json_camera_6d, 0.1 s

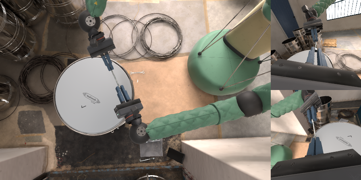R -113 -102 813, 35 84 41, -91 41 -7, 2. L -67 -5 791, -41 -86 30, 85 -24 48, 10. Camera 1534, 1 -15 -99
{"right": {"position": [-0.113, -0.102, 0.813], "rotation": [0.228, 0.346, -0.910, -0.909, 0.411, -0.071], "gripper": 0.002}, "left": {"position": [-0.067, -0.005, 0.791], "rotation": [0.340, -0.446, -0.828, 0.846, -0.240, 0.476], "gripper": 0.010}}

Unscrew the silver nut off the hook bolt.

{"right": {"position": [-0.113, -0.102, 0.812], "rotation": [0.227, 0.343, -0.912, -0.909, 0.411, -0.071], "gripper": 0.000}, "left": {"position": [-0.067, -0.004, 0.791], "rotation": [-0.094, -0.282, -0.955, 0.907, -0.420, 0.034], "gripper": 0.006}}
